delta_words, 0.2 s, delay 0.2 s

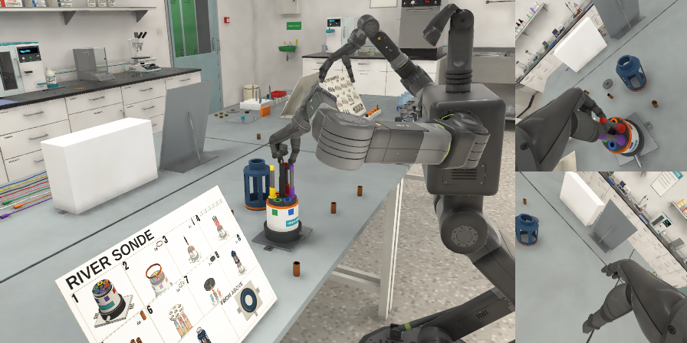R 300 240 1658, 0 100 0, -96 0 28, 96, tips 15 -12 123, 21 106 124, 4 106 125, -13 107 122, -28 104 102. L 68 405 1156, -1 100 1, 85 1 -52, 0, tips 15 -36 124, 16 -57 126, 6 -45 63, -10 -43 56, -22 -42 51. Base. Camera 626, -1 34 94, 100 3 0

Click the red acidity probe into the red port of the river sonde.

R left 1 down 1 tipaway 0 L up 3 near 1 tipaway 0 open 1t503476490i505524488m500500500r500500500l500500500 B500500500
